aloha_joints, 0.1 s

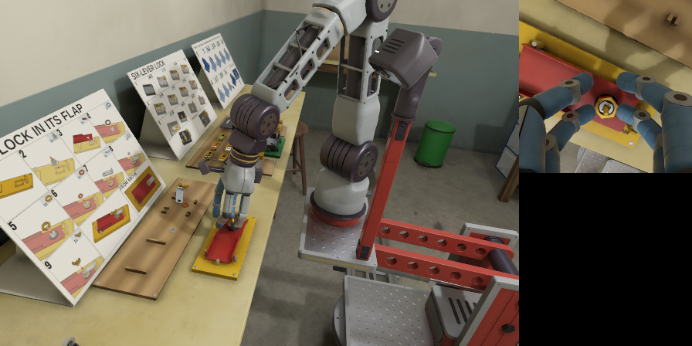R joints -51 5 129 -8 35 121, 599 313 47, 18 9 -98, 44 -90 0, 22, tips 18 -19 147, 18 19 146, -18 19 146, -18 -19 147. Torso joints 245. Base. Camera 440 942 539, 12 -86 -49, -98 -19 8
[-0.891, 0.082, 2.258, -0.144, 0.618, 2.111, 0.17, 0.018, -0.019, 0.147, 0.018, 0.019, 0.146, -0.018, 0.019, 0.146, -0.018, -0.019, 0.147, 0.245, 0.000, 0.000, 0.000]

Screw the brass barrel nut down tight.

[-0.851, 0.073, 2.270, 0.011, 0.584, 1.543, 0.17, 0.018, -0.019, 0.146, 0.018, 0.019, 0.146, -0.018, 0.019, 0.146, -0.018, -0.019, 0.147, 0.245, 0.000, 0.000, 0.000]
